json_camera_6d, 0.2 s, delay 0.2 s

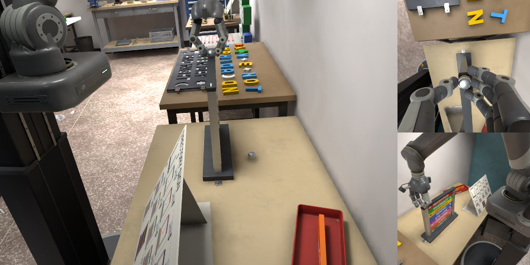R 42 -299 1121, 10 87 48, 98 0 -19, 25, tips 0 -23 176, 30 16 177, 0 25 179, -30 13 177. Base. Camera 623, -9 -87 -48
{"arm": {"position": [0.042, -0.299, 1.121], "rotation": [0.170, -0.489, 0.856, 0.981, 0.000, -0.195], "gripper": 0.025, "thumb": [0.000, -0.023, 0.176], "index": [0.030, 0.016, 0.177], "middle": [0.000, 0.025, 0.179], "ring": [-0.030, 0.013, 0.177]}, "base": [0.000, 0.000, 0.000]}

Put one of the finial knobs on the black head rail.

{"arm": {"position": [0.043, -0.299, 1.122], "rotation": [0.869, -0.306, 0.388, 0.485, 0.380, -0.787], "gripper": 0.010, "thumb": [0.000, -0.015, 0.173], "index": [0.030, 0.016, 0.177], "middle": [0.000, 0.013, 0.176], "ring": [-0.030, 0.014, 0.177]}, "base": [0.000, 0.000, 0.000]}
